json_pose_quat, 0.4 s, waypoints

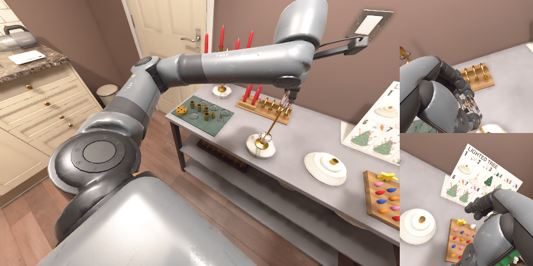R 490 -257 329, 1 1 -100, 97 -26 1, 96, tips 17 -13 122, 29 106 123, 6 107 125, -18 107 121. L 571 41 297, 9 -30 -95, -97 -24 -1, 24, tips 18 -26 123, 25 -65 124, 6 -68 125, -14 -42 56. Base. Head 38 50. Camera 110 48 541, 51 39 -77, 61 -79 0
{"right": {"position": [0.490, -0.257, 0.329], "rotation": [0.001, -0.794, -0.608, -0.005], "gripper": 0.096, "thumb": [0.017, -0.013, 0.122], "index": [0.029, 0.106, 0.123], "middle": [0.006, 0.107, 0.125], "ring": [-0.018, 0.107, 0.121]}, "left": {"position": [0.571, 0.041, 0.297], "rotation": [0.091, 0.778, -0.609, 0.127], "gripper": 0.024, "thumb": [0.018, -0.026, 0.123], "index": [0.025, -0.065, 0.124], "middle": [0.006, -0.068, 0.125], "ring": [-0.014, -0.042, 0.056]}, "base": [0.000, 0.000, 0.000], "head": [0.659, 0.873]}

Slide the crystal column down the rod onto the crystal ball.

{"right": {"position": [0.491, -0.257, 0.328]}, "left": {"position": [0.571, 0.040, 0.290], "rotation": [0.093, 0.778, -0.609, 0.124], "gripper": 0.009, "thumb": [0.018, -0.042, 0.119], "index": [0.024, -0.057, 0.122], "middle": [0.006, -0.057, 0.121], "ring": [-0.013, -0.042, 0.057]}}
